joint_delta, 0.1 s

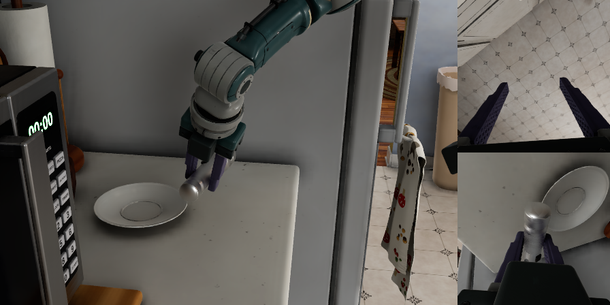R joints 22 59 -46 79 38 -85 -13, 251 -490 80, -17 -49 -86, 55 -77 33, 28. L joints 42 10 -75 101 -136 101 6, 241 0 114, 0 0 -100, -96 -27 0, 80. Torso joints 805. Camera 664 147 452, -54 -74 -40, -81 59 0

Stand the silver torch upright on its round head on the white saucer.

R494535539561467495629473 L500500500500500500500500
